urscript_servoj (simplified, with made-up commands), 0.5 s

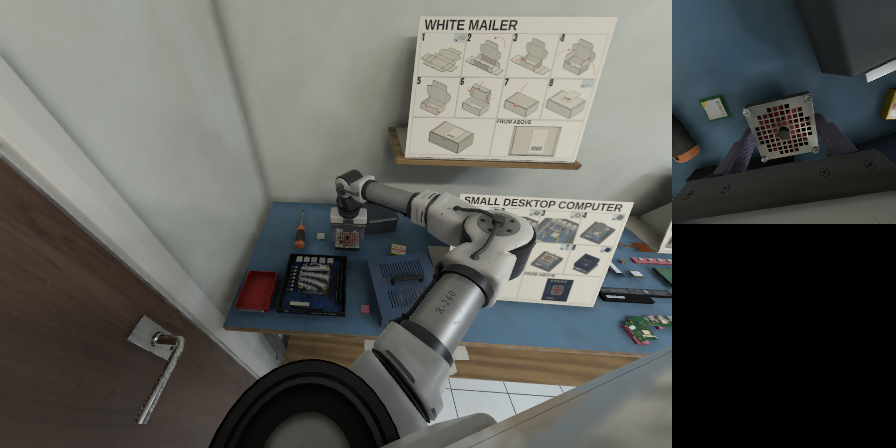R joints 70 98 -103 97 -84 76 45, 726 -205 42, 0 0 -100, -34 -94 0, 79. Torso joints 677. Base. Head -16 45. Camera 249 -23 621, 68 -20 -71, -28 -96 0
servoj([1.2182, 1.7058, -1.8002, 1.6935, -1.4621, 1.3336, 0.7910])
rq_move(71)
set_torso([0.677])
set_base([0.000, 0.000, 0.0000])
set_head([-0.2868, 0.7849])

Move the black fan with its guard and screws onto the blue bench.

servoj([1.2062, 1.6750, -1.8371, 1.6841, -1.4995, 1.3012, 0.7973])
rq_move(46)
set_head([-0.2855, 0.7848])
